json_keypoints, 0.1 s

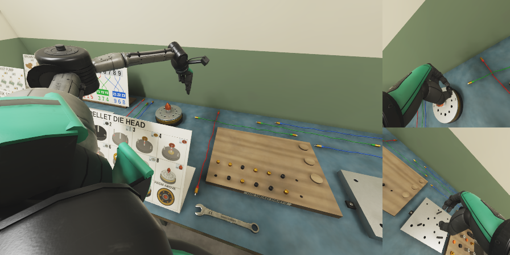R 602 -301 307, 1 0 -100, 87 50 1, 31, tips 15 23 124, 24 70 125, 6 70 125, -10 40 66, -21 39 60. L 546 533 223, 0 1 -100, -84 -54 0, 2, tips 15 -34 124, 16 -58 126, 6 -45 63, -10 -43 56, -22 -42 51. Base. Head 43 40. Camera 72 58 558, 54 52 -66, 69 -73 -2
{"right": {"points": [600.4, -301.4, 426.9, 579.4, -314.1, 306.6, 624.0, -288.6, 307.1], "thumb": [14.6, 23.3, 124.4], "index": [23.7, 69.5, 125.1], "middle": [5.9, 69.9, 124.9], "ring": [-9.9, 40.4, 65.7], "little": [-21.4, 38.6, 59.8]}, "left": {"points": [546.3, 532.1, 343.2, 536.4, 526.8, 223.2, 555.3, 538.8, 223.2], "thumb": [15.2, -34.2, 123.8], "index": [16.0, -57.9, 125.7], "middle": [6.5, -45.2, 62.7], "ring": [-10.3, -42.9, 55.6], "little": [-22.2, -41.5, 50.7]}, "base": [0.0, 0.0, 0.000], "head": [0.758, 0.705]}

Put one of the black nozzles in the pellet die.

{"right": {"points": [600.2, -301.2, 427.0, 579.2, -313.9, 306.8, 623.9, -288.4, 307.3], "thumb": [14.5, 23.4, 123.7], "ring": [-10.0, 40.4, 65.7], "little": [-21.1, 38.6, 59.9]}, "left": {"points": [535.0, 600.2, 331.1, 526.4, 596.4, 211.0, 543.7, 606.8, 211.2], "thumb": [16.2, -45.0, 120.3], "index": [17.8, -46.5, 121.9], "middle": [6.4, -44.6, 62.9], "ring": [-10.1, -42.3, 55.9], "little": [-21.8, -41.5, 50.5]}}
